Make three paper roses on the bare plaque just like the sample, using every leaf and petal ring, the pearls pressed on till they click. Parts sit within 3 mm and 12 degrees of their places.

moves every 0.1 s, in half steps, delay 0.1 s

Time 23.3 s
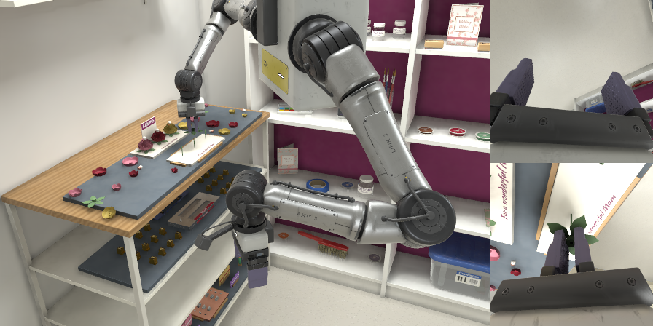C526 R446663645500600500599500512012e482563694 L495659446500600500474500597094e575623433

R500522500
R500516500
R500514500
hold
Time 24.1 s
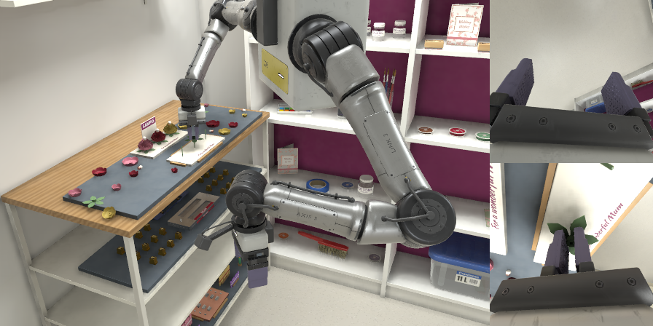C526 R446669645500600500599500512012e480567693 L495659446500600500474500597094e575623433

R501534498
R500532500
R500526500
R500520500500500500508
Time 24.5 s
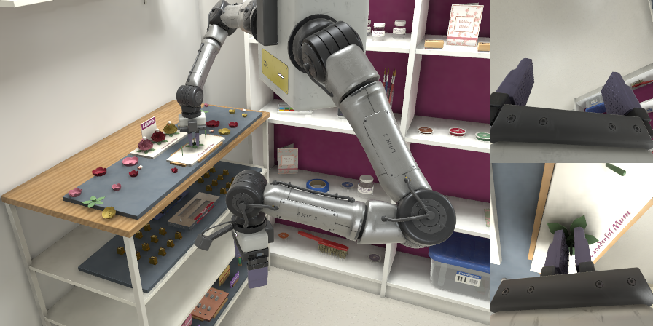C526 R446676645500600500599500512012e479571692 L495659446500600500474500597094e575623433

hold
hold
R500500500
hold
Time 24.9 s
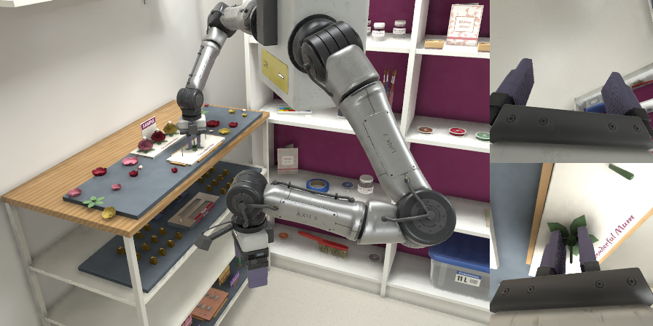C526 R446677645500600500599500512020e478572692 L495659446500600500474500597094e575623433

hold
R500484500
R500466500
R499450502
R500446504500500500491
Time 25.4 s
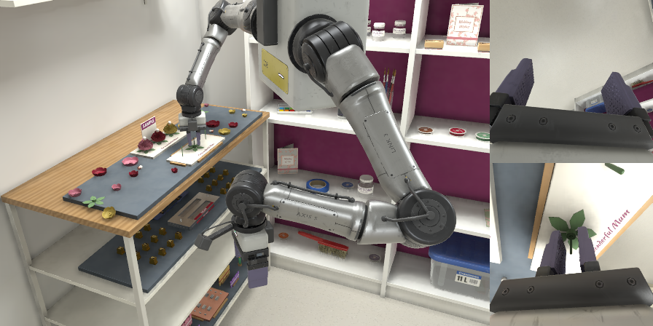C526 R446671645500600500599500512020e480568693 L495659446500600500474500597094e575623433

R505458525500502500500
R512476553
R518490580500504500500
R521496596500506500500
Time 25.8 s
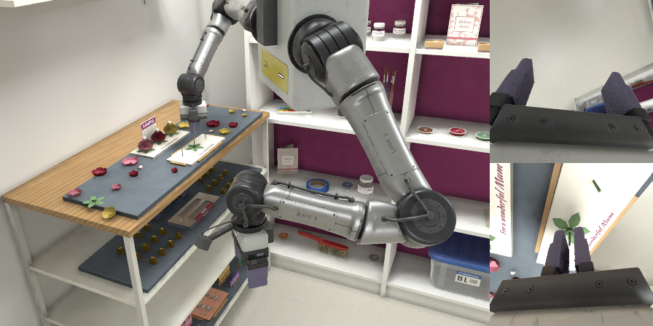C526 R448665654500600500599500511011e485558695 L495659446500600500474500597094e575623433

R523498601500506500500e534452508
R524500604500506500500
R522502603500506500500
R524504604500506500500
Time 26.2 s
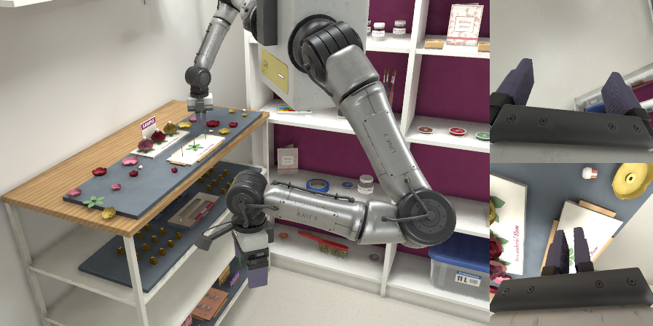C526 R453665675500600500600500506011e491549696 L495659446500600500474500597094e575623433

R522506603500506500500
R523512601500506500500
R522522594500506500500
R519532583500504500500
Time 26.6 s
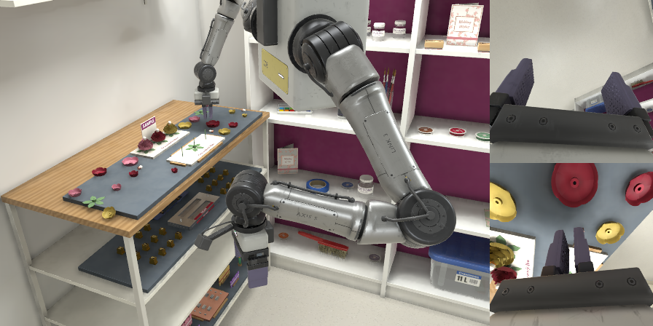C526 R458667696500600500600500502011e492547696 L495659446500600500474500597094e575623433

R513540555500504500500
R505538530
R502526510
hold
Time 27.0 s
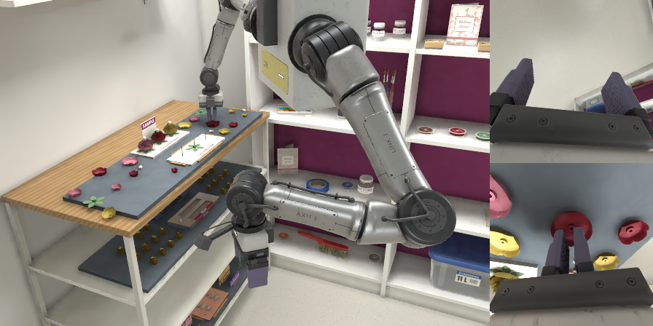C526 R459675704500600500600500500011e490553696 L495659446500600500474500597094e575623433

hold
hold
R500506500
R500512500
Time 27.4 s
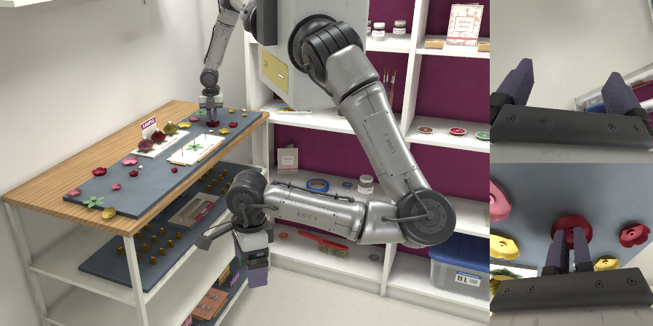C526 R459675704500600500600500500011e490553696 L495659446500600500474500597094e575623433

R503520499
R501520498500500500511
R501514498
hold
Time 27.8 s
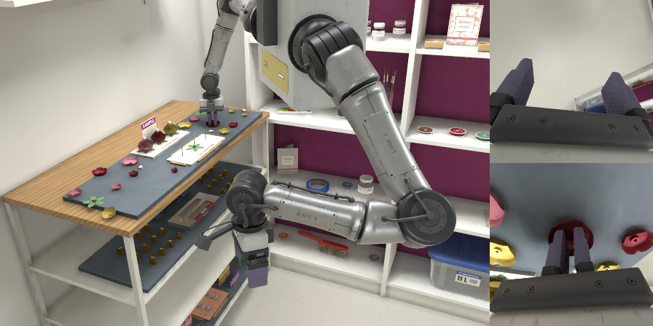C526 R460679704500600500600500500017e488556696 L495659446500600500474500597094e575623433

hold
hold
hold
R500486500
R500472500
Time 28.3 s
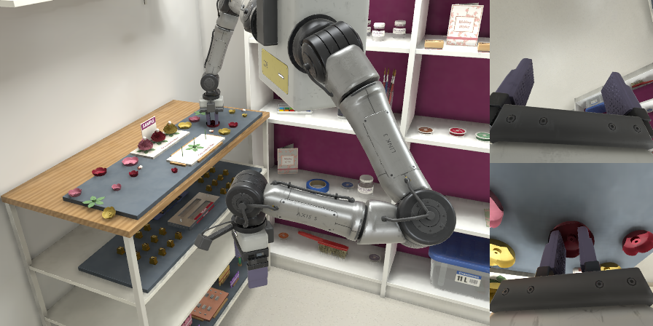C526 R460679704500600500600500500021e488556696 L495659446500600500474500597094e575623433

R498456499500498500500
R498448495500496500500
R496432482500492500500e529448501
R493422465500490500500e534442499
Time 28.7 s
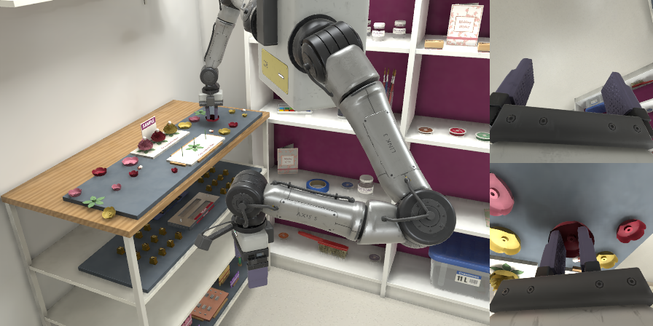C526 R459669703499600500600501502021e493546696 L495659446500600500474500597094e575623433

R487426442500486500500
R483438422500482500500
R479460407498478499500
R479476400498476499500
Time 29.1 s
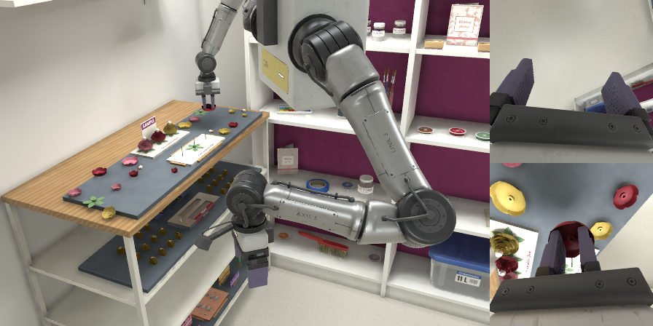C526 R457655690499600501599501513021e497537695 L495660446500600500474500597094e575623433

R478490397500474500500
R476496396500474500500
R477502394498476499500
R476502396498476499500
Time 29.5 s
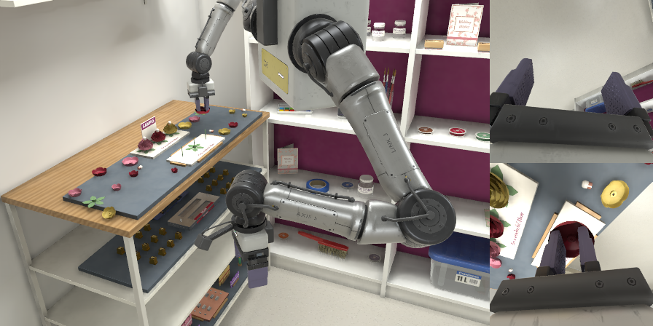C526 R452652669500600500595500531021e493542696 L495659446500600500474500597094e575623433

R478504402500476500500
R479504409500478500500
R483506427500484500500
R488508447500488500500
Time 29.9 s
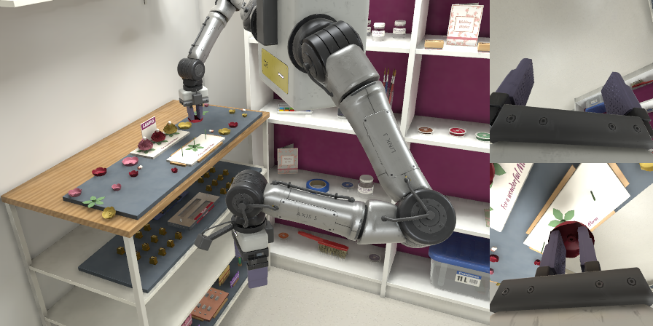C526 R447653649500600500589500546021e486554695 L495659446500600500474500597094e575623433

R496506473
R498502490
hold
hold
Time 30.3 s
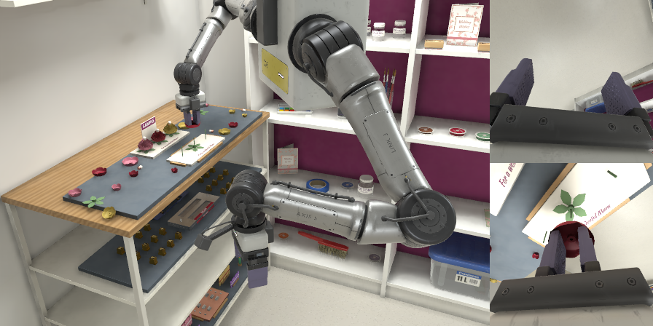C526 R446654644500600500587500549021e485557695 L495659446500600500474500597094e575623433

R499520502500496500500
R499540502500492500500
R500552500498492499500
R500550500
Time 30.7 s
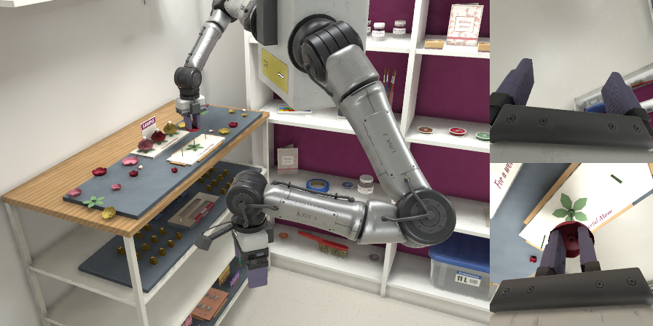C526 R446661645500600500585500553021e483561694 L495659446500600500474500597094e575623433

R502536501
R500522500
R500514500
R500514500
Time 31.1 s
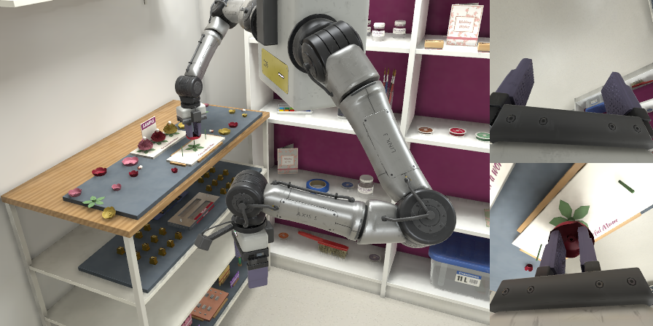C526 R446666645500600500585500553021e481565694 L495659446500600500474500597094e575623433

hold
hold
hold
R500518500
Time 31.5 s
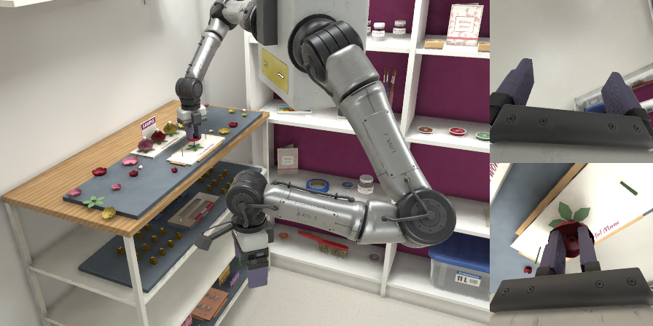C526 R446668645500600500585500553021e481566694 L495659446500600500474500597094e575623433

R500534500
R500534500
R500522500
hold
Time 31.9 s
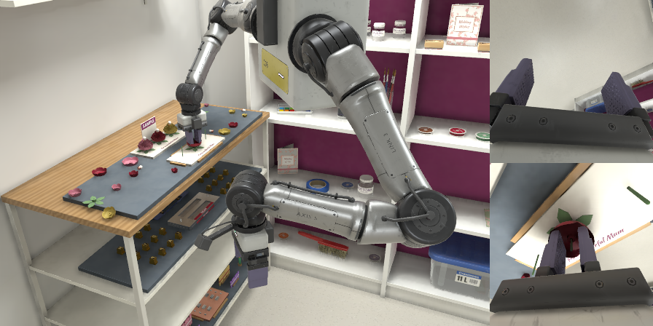C526 R446673645500600500585500553021e480570693 L495659446500600500474500597094e575623433

hold
hold
R499500502502500501490
hold
R500500500500500500500
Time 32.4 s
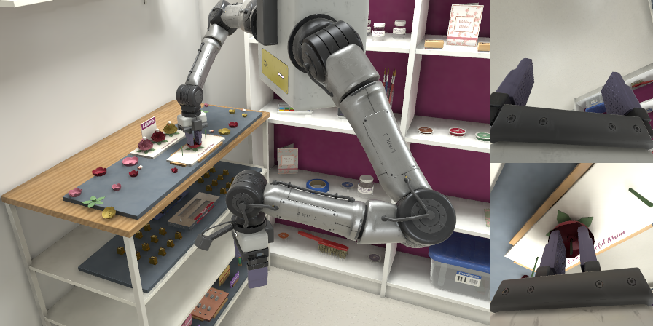C526 R446674645500600500585500553021e480570692 L495659446500600500474500597094e575623433

hold
R500500500
hold
hold
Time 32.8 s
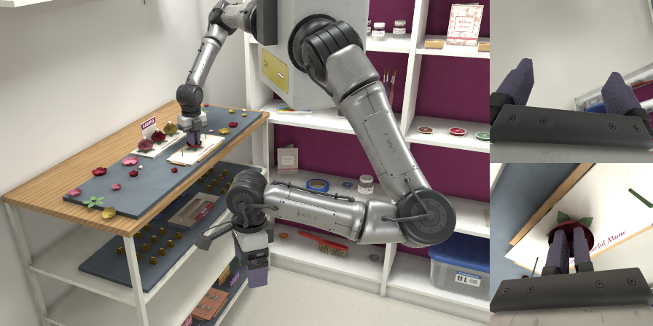C526 R446674645500600500585500553011e480570692 L495659446500600500474500597094e575623433

hold
R500470500
R496446498500500500540
R471450486500500500540
R445472471500498500540
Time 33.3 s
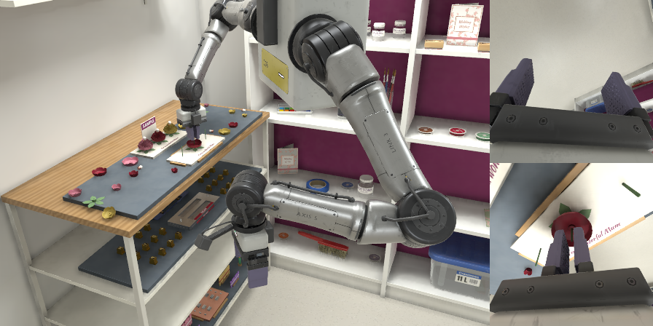C526 R444666644500600500585500553011e481566693 L495660446500600500474500597094e575623433

R420490454500498500540
R409496450500498500540
R403498447500498500500e445560463
R403500447500496500500
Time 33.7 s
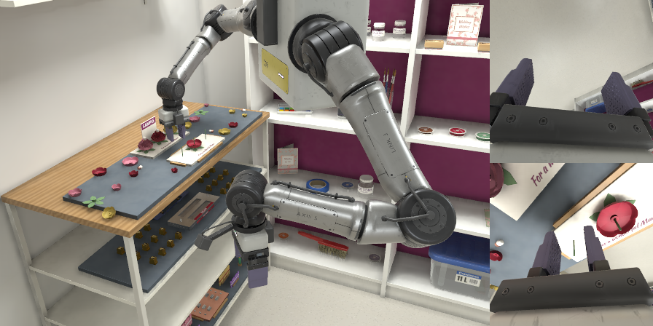C526 R427665634500600500584500554043e472577688 L495659446500600500474500597094e575623433

R402500446
R403502447
R402502449499498502500
R402500449499496502500
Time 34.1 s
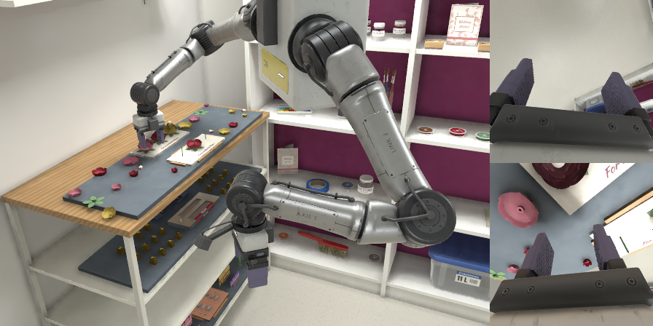C526 R406665623500600500583500556056e460588677 L495659446500600500474500597094e575623433

R403500447
R403502447502498501500
R403506447502498501500
R405512448e437520415
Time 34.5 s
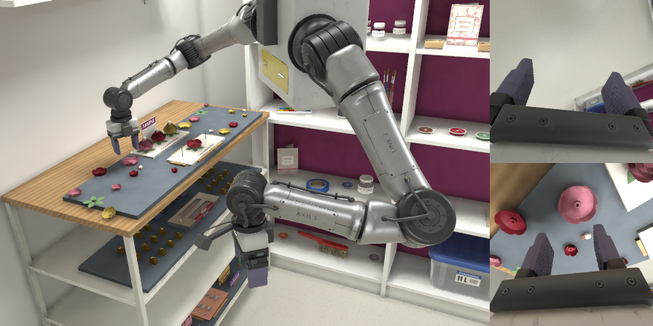C526 R386665613500600500582500557056e447596662 L495659446500600500474500597094e575623433

R411524451499496502500
R420534458
R447540471
R471540486
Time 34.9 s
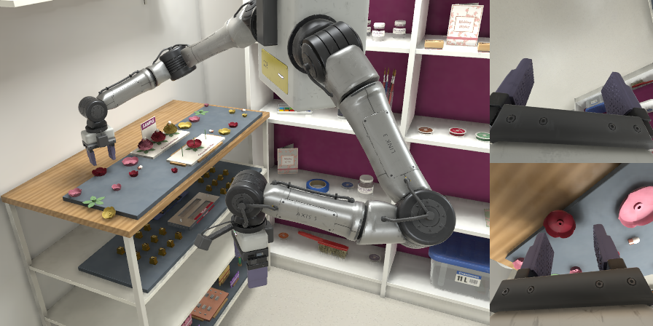C526 R370671604500600499581500559056e437600645 L495659446500600500474500597094e575623433

R488528496
hold
R499502502
hold
hold
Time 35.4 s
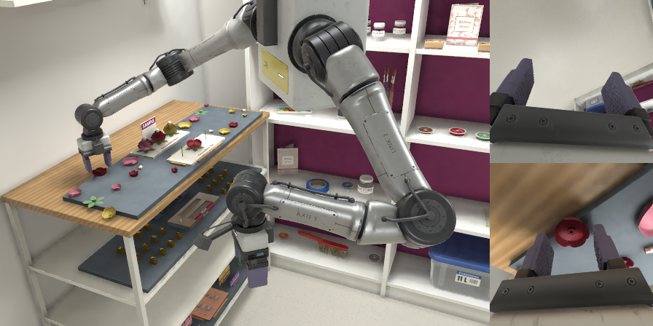C526 R369675603500600499581501559056e436602641 L495659446500600500474500597094e575623433

R500506500
R500512500
R501520498
R500522500
